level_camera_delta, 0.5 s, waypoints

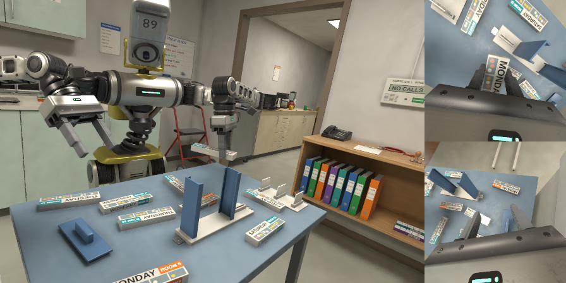R -230 164 491, 65 72 -25, -36 0 -93, 66. L 69 211 736, 15 99 -6, -39 0 -92, 41. Base. Camera 1232, 3 24 97, 99 -13 0

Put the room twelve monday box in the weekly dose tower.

R500499500 L498479430500427500494 B500500500
